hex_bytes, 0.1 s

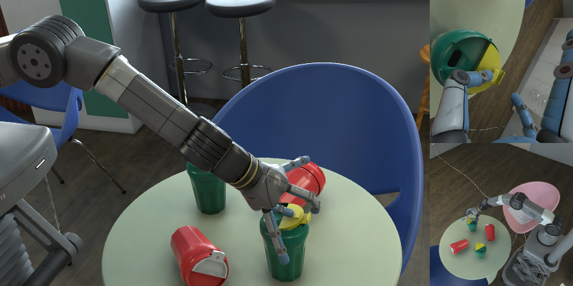R 93 581 729, 65 75 16, 70 -50 -52, 40, tips 0 -25 122, 96 0 108, 0 29 123, -96 0 108. Camera 1462, -5 51 86, 100 9 0

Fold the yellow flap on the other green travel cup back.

82682F7BD80080080068A80073F7F480080080080089A800800800800
